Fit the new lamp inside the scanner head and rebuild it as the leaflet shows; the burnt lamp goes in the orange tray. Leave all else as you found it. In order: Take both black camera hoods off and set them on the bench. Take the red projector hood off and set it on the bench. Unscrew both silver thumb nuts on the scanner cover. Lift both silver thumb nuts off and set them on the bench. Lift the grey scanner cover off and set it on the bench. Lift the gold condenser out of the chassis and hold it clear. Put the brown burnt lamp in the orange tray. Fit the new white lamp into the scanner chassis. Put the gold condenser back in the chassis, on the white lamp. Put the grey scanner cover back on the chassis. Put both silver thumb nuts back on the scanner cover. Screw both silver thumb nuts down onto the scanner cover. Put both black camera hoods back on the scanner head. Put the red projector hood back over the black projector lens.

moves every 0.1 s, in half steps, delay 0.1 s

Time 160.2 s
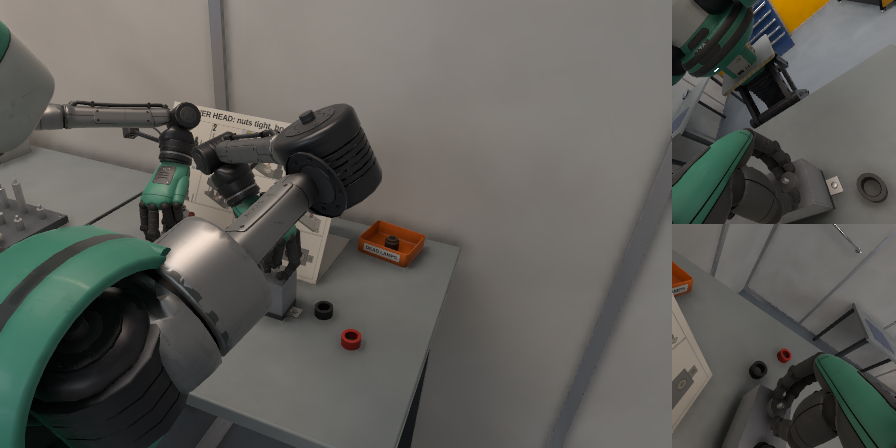C530 R483624430500600500580500441015t511530624i524561625m507558625r490542556l478542551e502550375 L426625454501600500529499596017t518469624i524437626m506438625r490457556l478458551e369565430

R499498503502530499500 L500498500
Rt510520493m499489495 Lt495482494i497512496
hold
R501498502500500500500t508514496i498491497m500492496 Lt496487496i499508497m500505498
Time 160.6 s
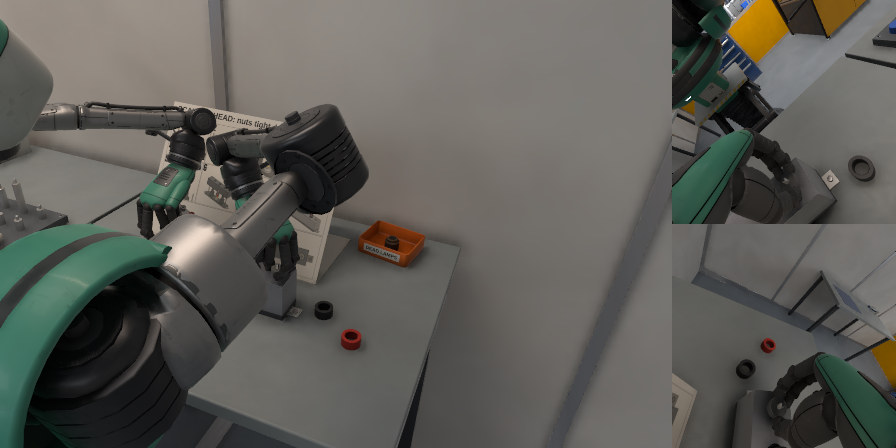C530 R483624430500600500566500425014t511531623i524561625m506558626r490543556l478542551e499551378 L426625454500600500548500588016t519469624i523437626m506438625r490457556l478458551e375564428

R501496502t502504499i499497499m500498499 L500496500t499496499i500502499m500502499
Rt500499500i500501500m500501500 Lt500501500i501499500m500499500
R501496502t500499500i500501500m500501500 L500496500t500501500i500499500m500499500
Rt500498500i500501500m500501500 Lt499502500i500498500m500498500
R500496500t500498500i500502499m500502499 Lt500502500i500498500m500498500
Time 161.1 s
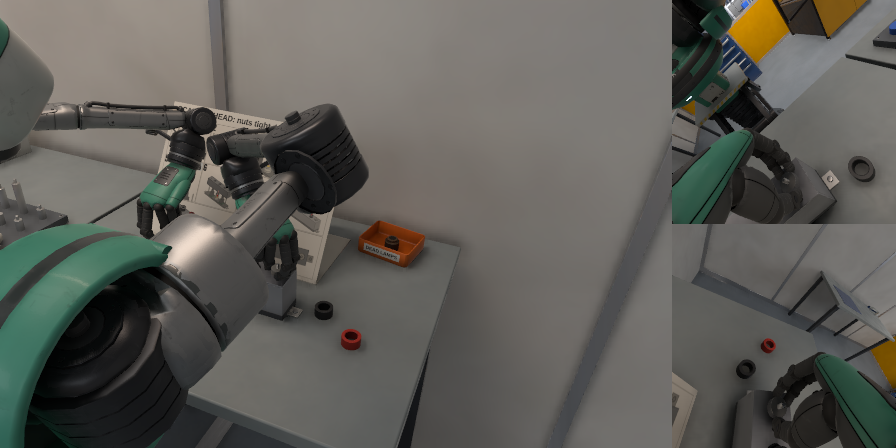C530 R483624430500600500566500425018t510529624i524563626m506561626r490543556l478542551e499551378 L426624454500600500548500588020t520470624i524435626m506436625r490457556l478458551e375564428

R500492500t501494500i500506499m500508499r500499502l500499501 L500494500t499506500i500493500m500494500r500501502l500501501
R500476500t503490501i499511500m500516499r500498503l501498503 L500478500t497509500i500491500m500491500r500501504l500501503
R502462499500494500500t504498501i499503501m500506500r500497504l501497504 L498460501500496500500t497502500i499498500m500498500l501503504
R510456498500476500500t503496501i500504501m500505500r500499506l501499505 L491454504500476500500t497505500i499497500m500496500r500501506l501502505
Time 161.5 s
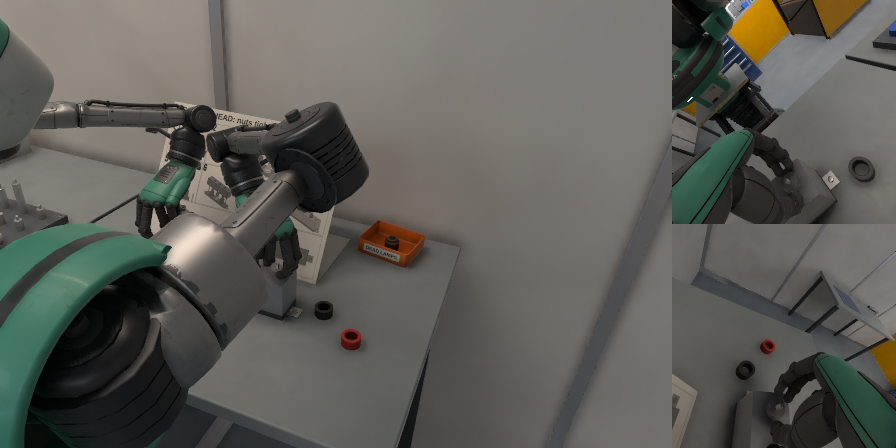C530 R483621430500600500566500425036t512521624i524572625m506572625r490541558l478540553e499549377 L426622454500600500548500588035t518478624i524427626m506428625r490458559l478459553e374563428

R516460498500454500500t502495500i500505500m500504500e504444477 L484460509500450500500t498505500i500496500m500495500l500500502
R520474496498430501500t501495500r500500504l501499502e513442467 L479474513498426501500r500501505l500500502e447494506
R520490496497414499500l500500502e529456460 L478488515497414499500t499503500r500500502l500500502e428494503
R520498496498406501500r500500502l500500502e550480454 L474496517499408498500r500500502e412496501
